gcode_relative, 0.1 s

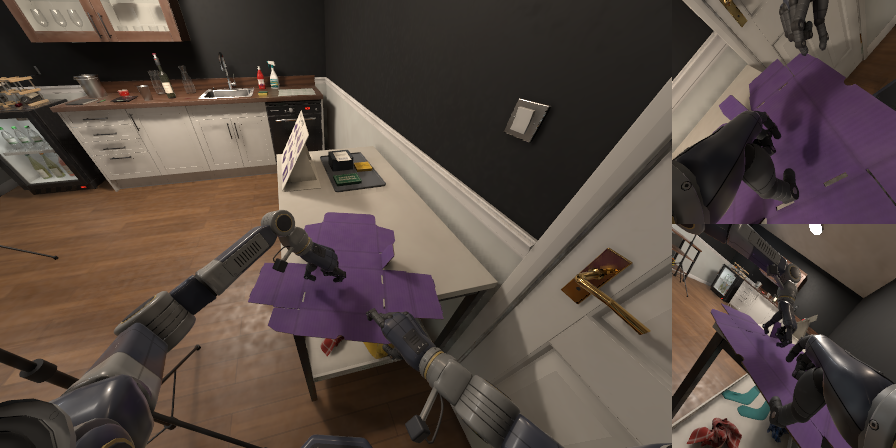R 366 -83 44, 45 35 -82, 65 50 57, 39, tips 15 9 115, 15 84 116, 6 44 74, -10 40 66, -22 39 59. L 520 58 22, 0 0 -100, 4 100 0, 32, tips 15 -14 108, 16 -79 109, 6 -43 74, -10 -40 66, -21 -39 59. Base. Head 3 40. Camera 117 3 592, 76 4 -65, 5 -100 0

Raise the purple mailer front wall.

T1 G91 G1 X1.0 Y5.6 Z-10.1 A0.0 B0.0 C0.0 S39.8
T2 G91 G1 X0.1 Y-0.4 Z-5.9 A0.0 B0.0 C0.0 S31.8
